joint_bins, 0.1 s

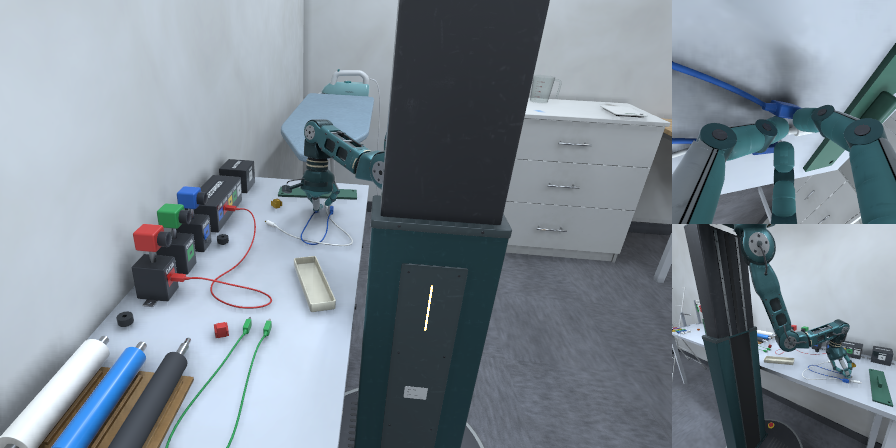R joints -49 11 93 8 -109 54, 374 272 28, 50 -1 -86, 86 -5 50, 14, tips 0 -5 150, 15 9 152, -20 12 153. Torso joints 730. Base. Camera -884 119 596, 89 7 -45, 10 -99 4

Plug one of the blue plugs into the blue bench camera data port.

127 129 127 128 129 129 28 128 128 128 128 128 128 128 128 128 128 128 128 128
